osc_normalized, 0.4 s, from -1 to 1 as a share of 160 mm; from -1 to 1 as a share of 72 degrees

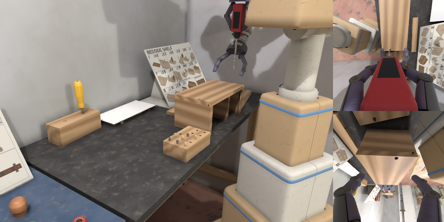R 315 66 188, -28 58 -77, -90 -44 0, 110, tips 0 -64 146, 0 63 146. L 289 55 374, -2 1 -100, 89 46 -1, 34, tips 0 27 145, 0 -23 146. Base. Camera -589 804 430, 84 -41 -36, -43 -90 0

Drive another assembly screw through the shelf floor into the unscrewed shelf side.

[0.000, 0.000, 0.000, 0.000, 0.000, 0.000, -0.75, 0.000, 0.000, 0.000, 0.000, 0.000, 0.000, 0.000, 0.000, 0.000, 0.000, 0.000, 0.000, 0.69, 0.000, 0.000, 0.000, 0.000, 0.000, 0.000, 0.072, -0.025, 0.006]
